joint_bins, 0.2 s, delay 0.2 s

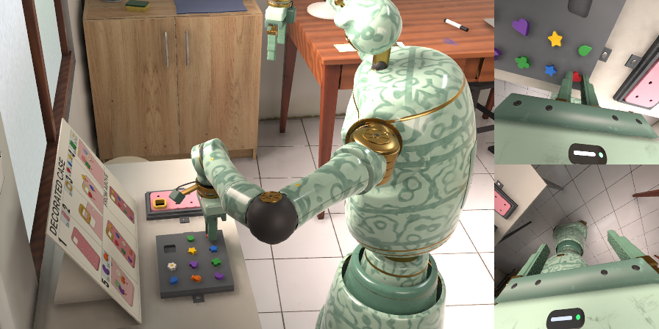R joints 142 42 -87 109 -103 134 -157, 413 -174 321, 0 0 -100, 0 -100 0, 110. L joints 110 66 -104 122 117 -98 115, 449 299 36, 0 0 -100, 50 -86 0, 16. Torso joints 204. Base. Camera 97 1378 984, 20 -81 -55, -97 -26 3

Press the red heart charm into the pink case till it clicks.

128 128 128 128 128 128 128 255 140 107 121 110 139 130 155 0 128 128 128 128
